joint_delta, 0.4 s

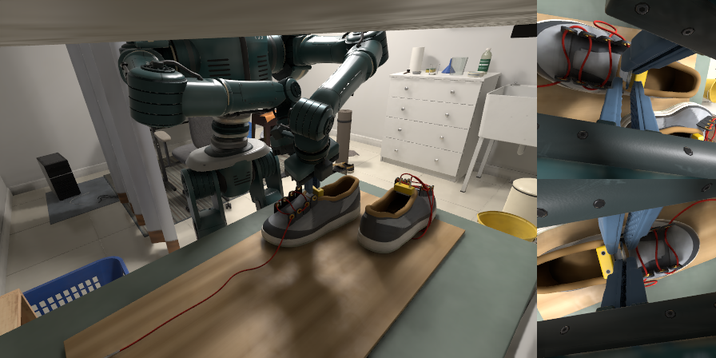R joints 83 11 -100 116 -120 90 -70, 366 23 145, 36 -1 -93, -5 -100 -1, 3. L joints 92 0 -111 73 -68 96 71, 400 19 143, -35 33 -88, 3 94 34, 12. Torso joints 493. Base. Camera 832 -354 447, -77 46 -45, 53 85 -6

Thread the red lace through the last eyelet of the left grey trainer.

R494519511502511479486498 L500490502464500513477500 B500500500
